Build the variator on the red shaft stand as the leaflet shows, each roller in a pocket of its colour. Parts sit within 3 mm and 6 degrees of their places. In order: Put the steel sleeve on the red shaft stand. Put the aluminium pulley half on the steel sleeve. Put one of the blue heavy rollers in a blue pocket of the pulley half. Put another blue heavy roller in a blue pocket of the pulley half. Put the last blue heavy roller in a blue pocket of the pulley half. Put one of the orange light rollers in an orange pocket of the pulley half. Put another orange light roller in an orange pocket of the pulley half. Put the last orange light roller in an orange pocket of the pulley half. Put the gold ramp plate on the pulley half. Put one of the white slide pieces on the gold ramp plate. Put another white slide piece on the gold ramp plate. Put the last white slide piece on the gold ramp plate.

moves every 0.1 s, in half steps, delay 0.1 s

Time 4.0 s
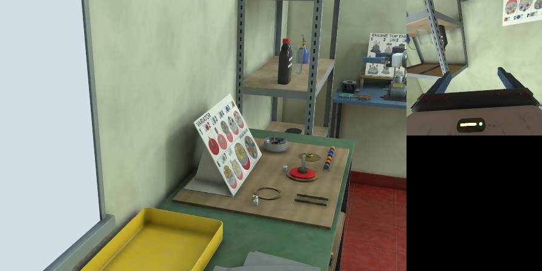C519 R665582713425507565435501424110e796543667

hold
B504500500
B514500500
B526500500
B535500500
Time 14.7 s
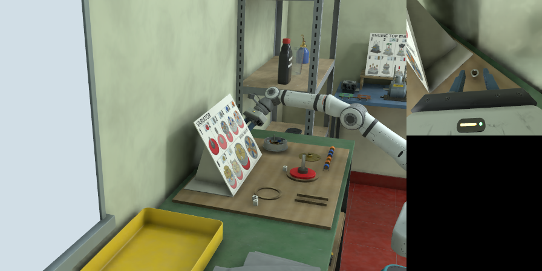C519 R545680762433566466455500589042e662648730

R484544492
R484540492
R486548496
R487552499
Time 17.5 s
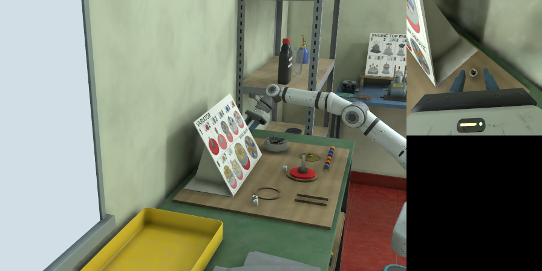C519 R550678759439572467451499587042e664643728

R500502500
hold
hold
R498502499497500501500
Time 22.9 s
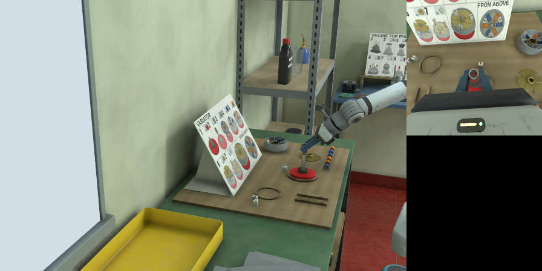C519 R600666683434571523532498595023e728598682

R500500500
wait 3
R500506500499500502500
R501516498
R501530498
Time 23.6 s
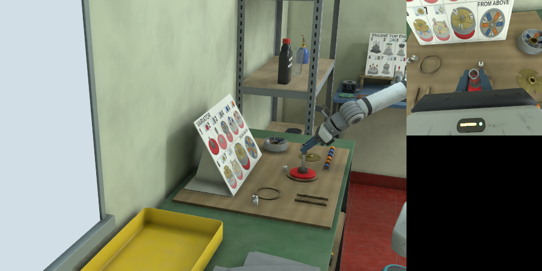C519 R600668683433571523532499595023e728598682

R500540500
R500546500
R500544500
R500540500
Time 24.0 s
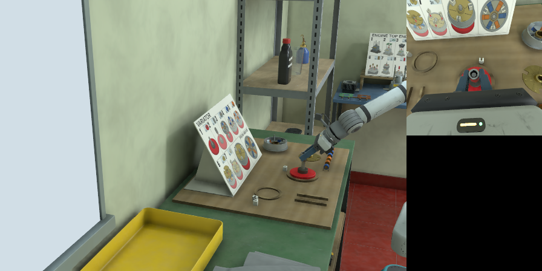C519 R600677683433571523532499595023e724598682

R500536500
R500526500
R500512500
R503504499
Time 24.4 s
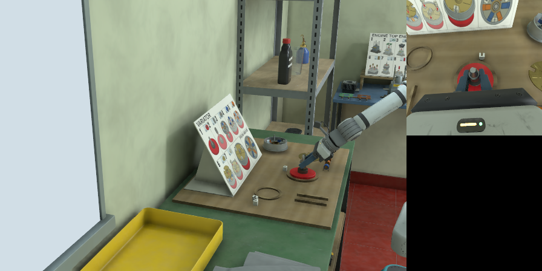C519 R600683683433571523532499595023e722598681

hold
R500500500
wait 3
R500500500500500500510
hold
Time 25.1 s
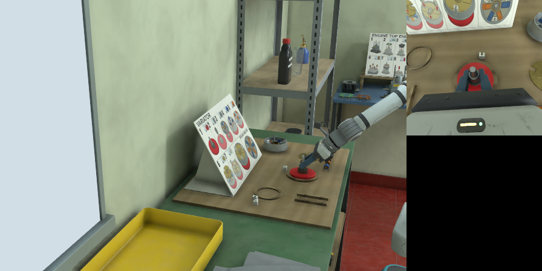C519 R600683683433571523532499595023e722598681

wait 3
R500500500
hold
hold
R512488496
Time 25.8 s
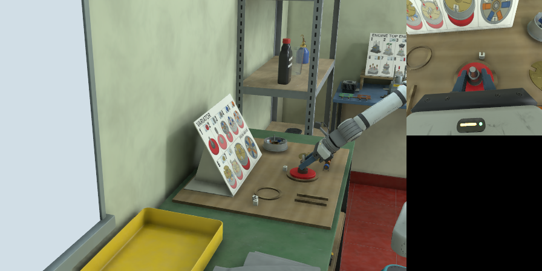C519 R600683683433571523532499595033e722598681

R527474491
R548452488500502500500
R558438494
R546434529498506499500
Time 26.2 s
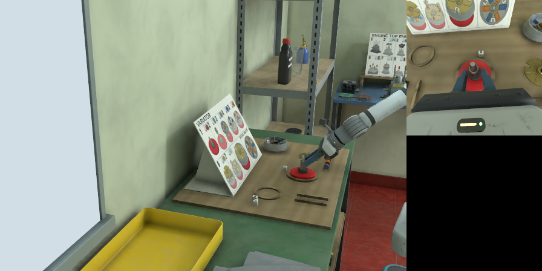C519 R607676681433571524532499595033e734598683

R522444566498510499540
R492466592499514497540
R472482603501514498540
R462494609501512498540
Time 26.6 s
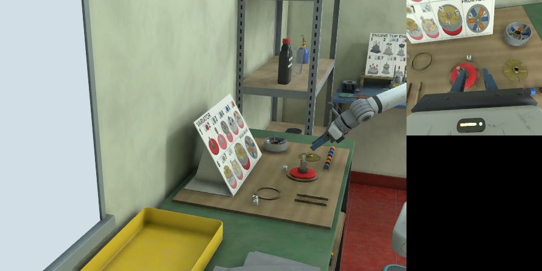C519 R610665696436572528540500592048e736598683

R462494609500512500540
R460494607500514500540
R460494607502514501539
R460496607502514501500
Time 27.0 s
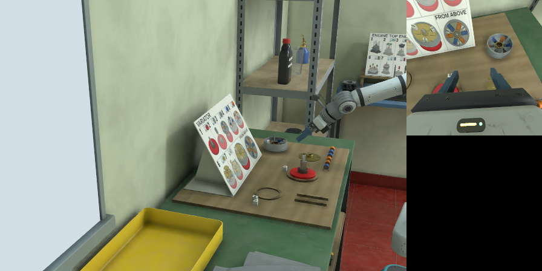C519 R602664719439572533548500588084e725598685

R460498607502514501500
R457512605502512501500
R457528598502512501500
R460546579502512501500
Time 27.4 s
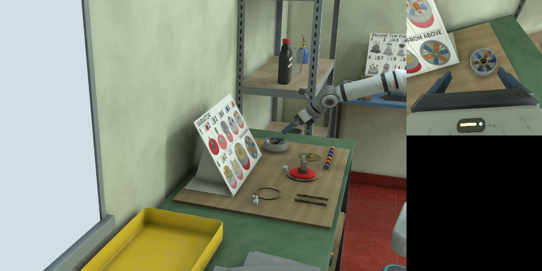C519 R593666742442572539556500583110e711601691

R466558554502510501500
R476548530
R489530514
R498512503
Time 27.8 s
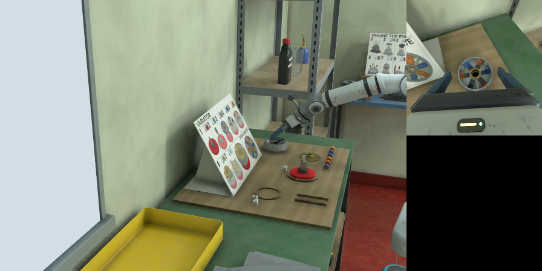C519 R587676753444572542560500580110e702604696

hold
R498502499
hold
R500500500
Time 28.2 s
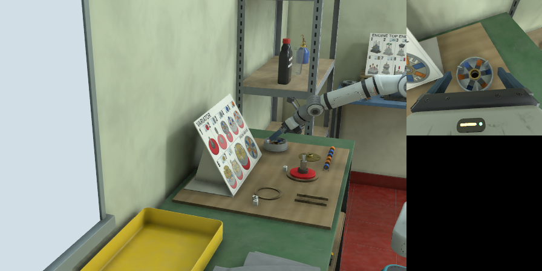C519 R587677753444571542560500580110e702604696

hold
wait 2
R496510502
R492520505
R490534508
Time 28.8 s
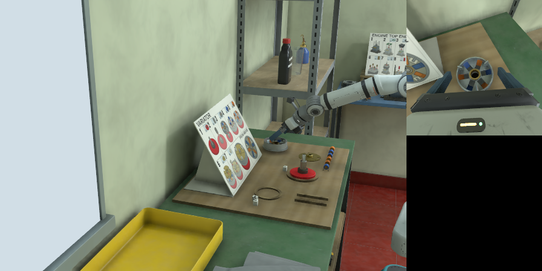C519 R586679753444571542560500580110e700605696

R489538510
R490534508
R492526505
R496512502
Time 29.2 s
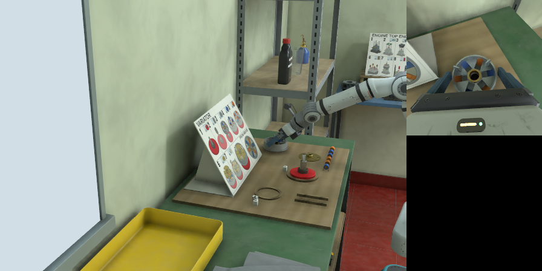C519 R584686755444571542560500580110e696607698

R499506502
hold
R500500500
hold
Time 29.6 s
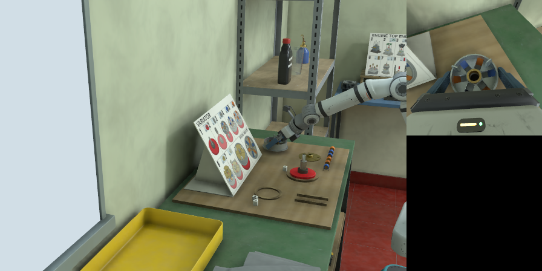C519 R584688755444571542560500580110e696607699

hold
R500498500502500501487
hold
hold
hold
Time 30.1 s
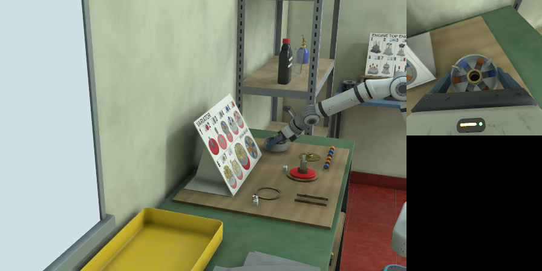C519 R584687755444571543560499580103e696607699

hold
hold
R500500500500500500490
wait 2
R501482498
R502462494
R505434473500498500500
R512420448500494500500
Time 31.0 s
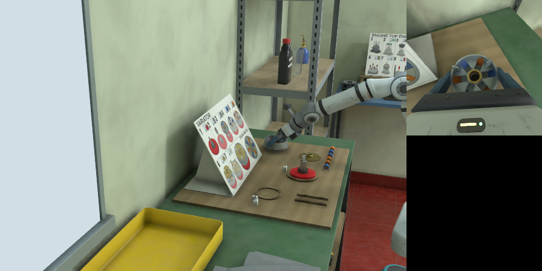C519 R584682754444571543560499580102e699605697

R520428423500492500500
R524450406500492500500
R523468396500492500500
R525474393499492502500
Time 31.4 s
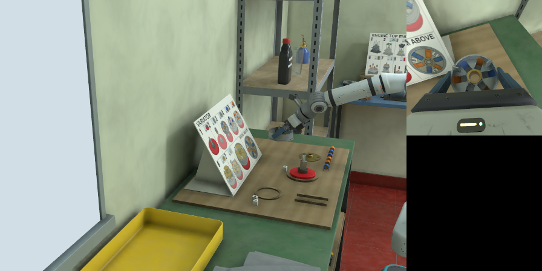C519 R588669737442571540556499583102e710601689

R526476391499492502500
R526476391500492500500
R525478390500492500500
R525478390500492500500
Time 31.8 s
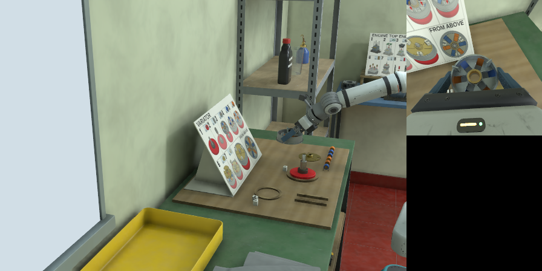C519 R593664713440571536551499586102e720599684

R527480389500492500500
R525484393500492500500
R521500411
R514520433499496502500
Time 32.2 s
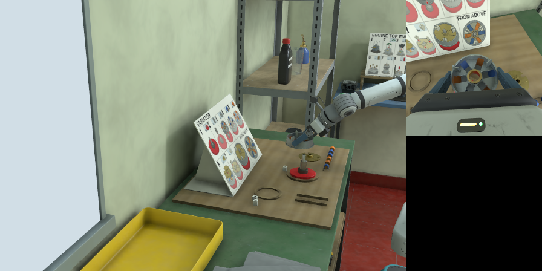C519 R598660690438571533546499589102e726598682

R507536462
R503542488
R500532500
R502516501
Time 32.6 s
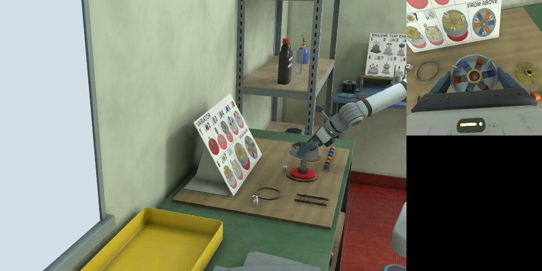C519 R600669683437571532545499589102e724598681

R503504499
hold
hold
hold
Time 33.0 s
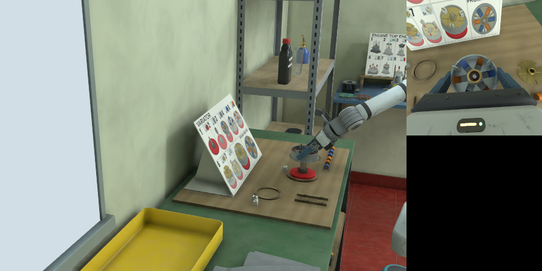C519 R600670683437571532545499589102e724598681

hold
hold
R500498500
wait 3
R500500500
R499504502
R501506503
R502508501
R501508498
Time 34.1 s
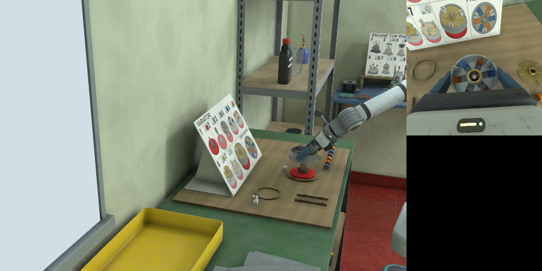C519 R600671683437571532545499589102e723598681

R501510498
R500510500
R500508500
R500508500
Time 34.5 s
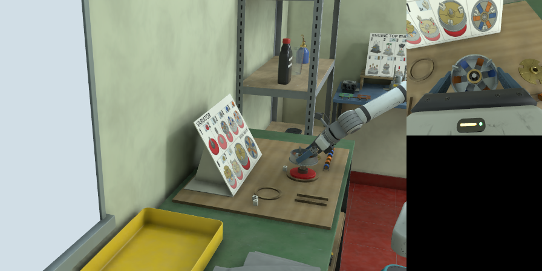C519 R600674683437571532545499589102e722598681

R502508501
R502510501
R500510500
R500508500
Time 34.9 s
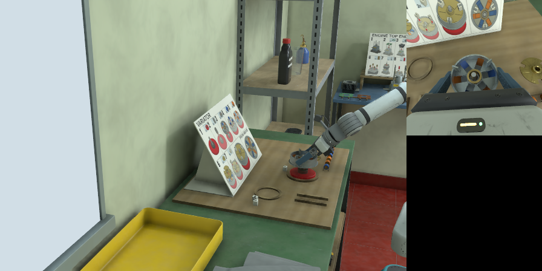C519 R600676683437571532545499589102e722598681

R500508500
R500510500
R500510500
R500506500
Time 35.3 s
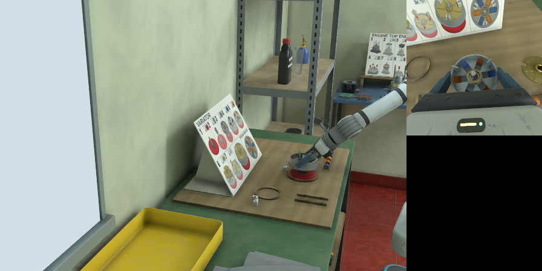C519 R600679683437571532545499589102e720599680

hold
R500500500
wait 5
R500500500500500500510
hold
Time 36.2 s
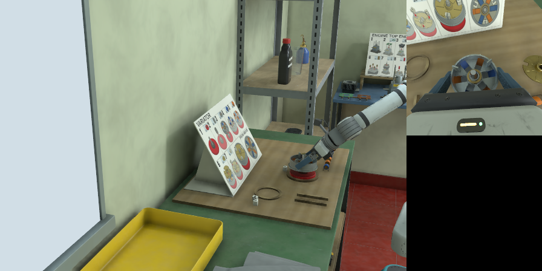C519 R600680683437571532545499589102e720599680

hold
hold
hold
hold
R507484497
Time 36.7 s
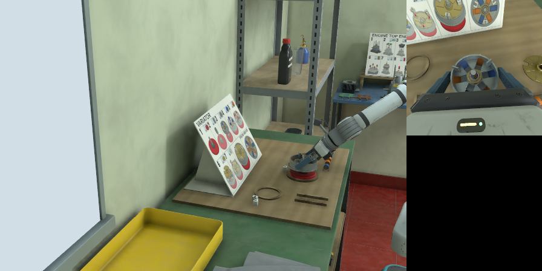C519 R600680683437571532545499589110e720599680

R516466494
R532442490501498498500
R549432493499498497500
R574454511498496496500
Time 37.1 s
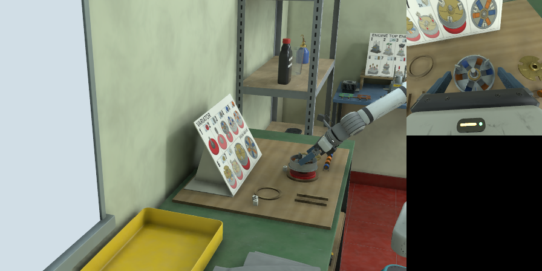C519 R605671682437571532544498590110e730598682

R591490532497494493460
R597514545497492493460
R594528550497492493460
R579546548497494493500
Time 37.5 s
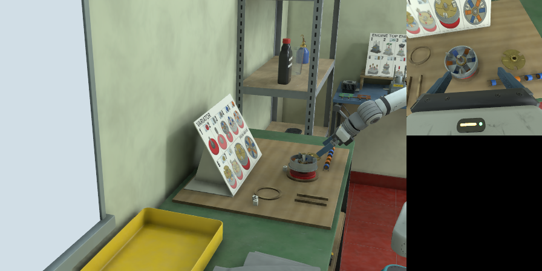C519 R624669689438574527539499592106e752599685

R558562544499494494460
R526566530499494494460
R502556515498496496460
R494536506499500497460
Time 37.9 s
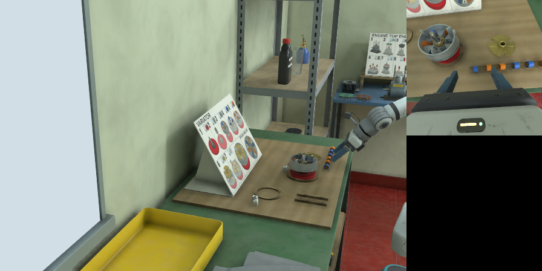C519 R634682696440577523535499594070e755600683

R496514502501500498462
hold
hold
R500500500
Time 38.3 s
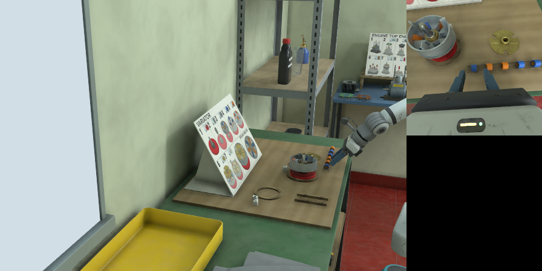C519 R634685697441577523535499594034e753599683

hold
hold
R497510501499502502500
R493522503
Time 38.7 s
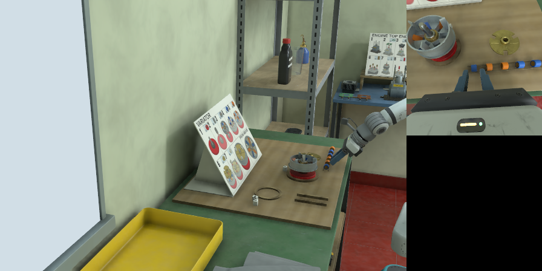C519 R634685697441577523535499594027e753599683

R491526504
R491524504
R494516501
hold
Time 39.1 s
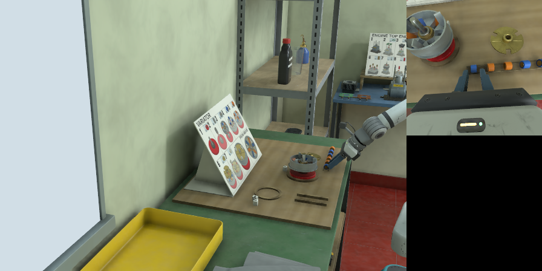C519 R632691698440577523535500594027e748598683

R500500500
hold
hold
R500500500500500500485
hold
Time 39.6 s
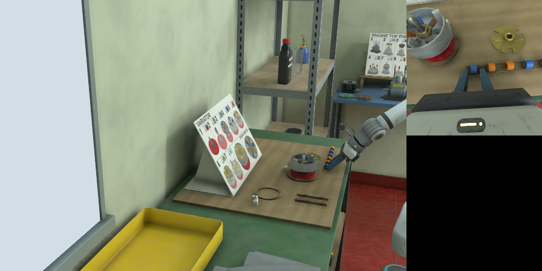C519 R632691698440577523535500594027e747598683

hold
hold
R500500500500500500496
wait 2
R500484500501500498500
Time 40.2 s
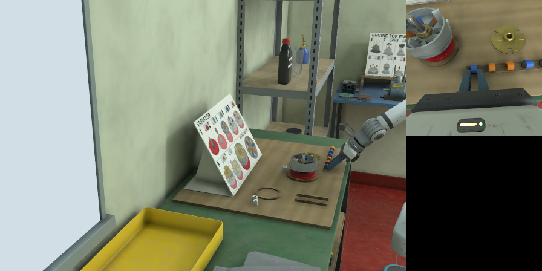C519 R632691698440577523535500594014e747598683

R497466501500498496500
R492448497500494488500
R484436495502488478500
R469432485502484471500
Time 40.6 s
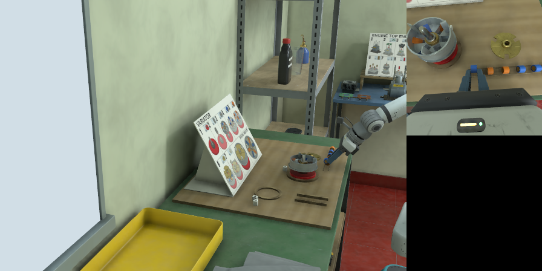C519 R630680697447582521531496595014e748599683

R453436477500480469500
R438446470499480468500
R433454467499480468500
R429458467497478467500
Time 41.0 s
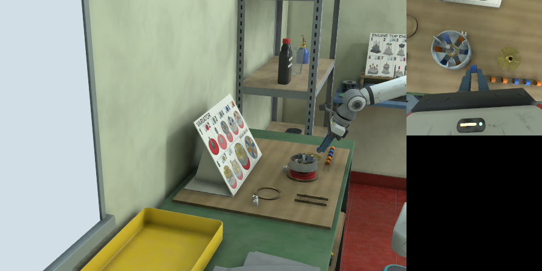C519 R617668691465593514515491598014e730598683

R429460467496478469500
R426466467495478471500
R429478467495478471500
R443516474492478471500
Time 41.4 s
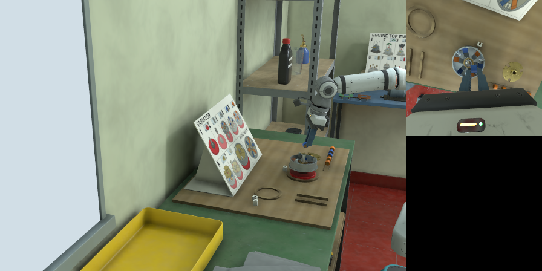C519 R602661684487599506496493600014e703603682

R461552483493480474500
R481558493495486482500
R494544498496494491500
R502524501
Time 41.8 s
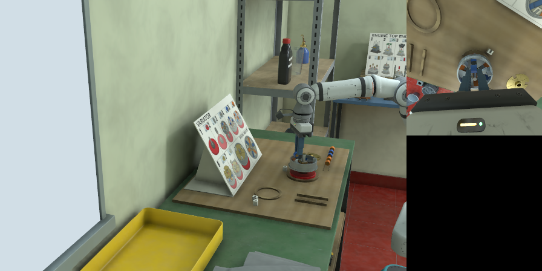C519 R597671681501600501484500599014e690608682

R500508500500500500500
R500500500
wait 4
R500502500
R500506500
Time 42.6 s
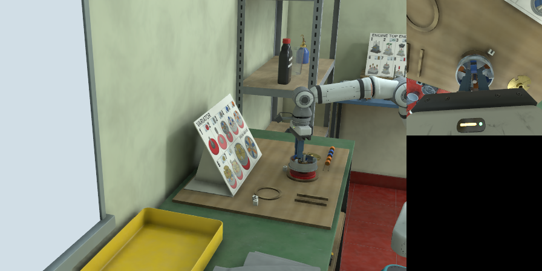C519 R597673682501600501484500599014e690608682

R500510500
R500510500
R500510500
R500510500
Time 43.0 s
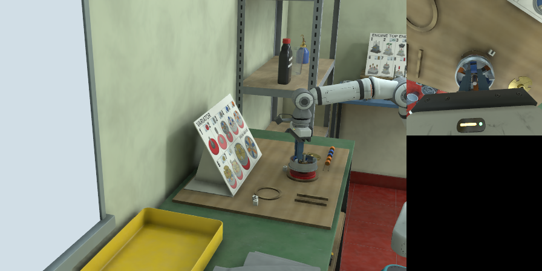C519 R596675682501600501484500599014e689608682

R500512500
R500512500
R500510500
R500508500
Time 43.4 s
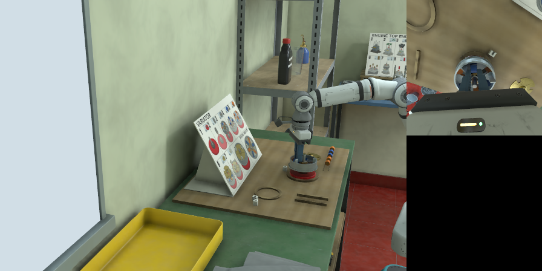C519 R596677682501600501484500599014e689609682

R500506500
hold
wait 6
R500500500500500500510
R500500500500500500504
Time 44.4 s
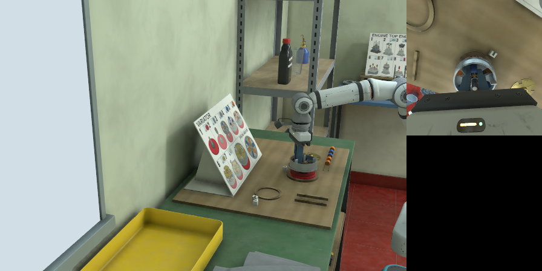C519 R596678682501600501484500599014e689609682

hold
hold
hold
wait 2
R500484500
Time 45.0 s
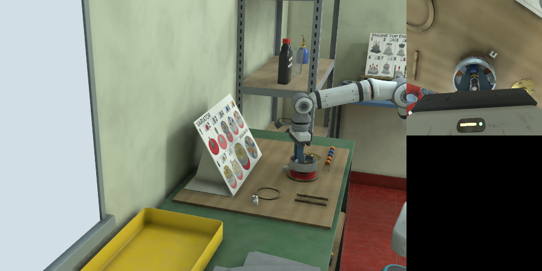C519 R596678682501600501484500599018e689609682

R500464500
R502446501501502503500
R506434506501504506500
R524428522504510512500
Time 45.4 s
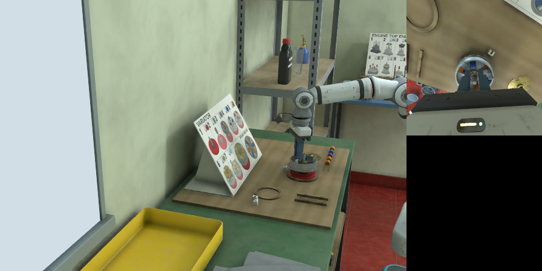C519 R596670682500600501485499599018e691608682

R544434542508516521509
R562464558508520529500
R573500568506522528500
R575522571505522527500
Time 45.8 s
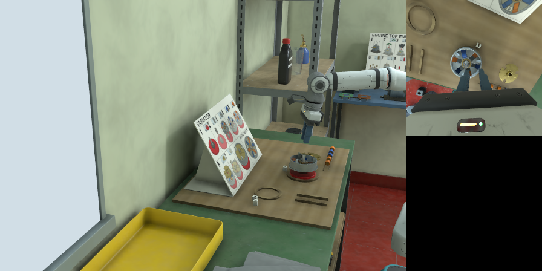C519 R607659692483598507499493600027e714600684

R575526571505520529500
R575528571505520529500
R577528570503520528500
R575530571502518527500
